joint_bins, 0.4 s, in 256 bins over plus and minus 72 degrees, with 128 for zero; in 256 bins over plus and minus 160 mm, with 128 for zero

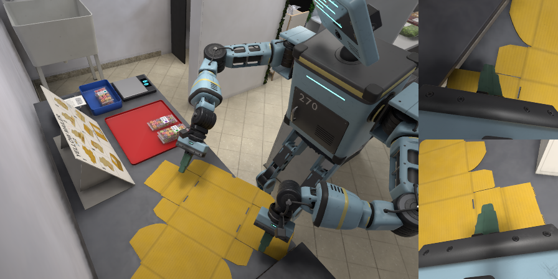R joints 102 34 -102 87 55 -38 47, 659 -131 951, 63 30 -71, 43 -90 0, 0. L joints 92 39 -88 93 52 -80 83, 588 247 916, 39 18 -90, 42 -91 0, 0. Torso joints 474. Base. Camera 972 370 1734, -45 -53 -72, -81 58 9

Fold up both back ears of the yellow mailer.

121 106 128 77 163 144 86 0 123 125 127 123 124 133 129 0 128 128 128 128
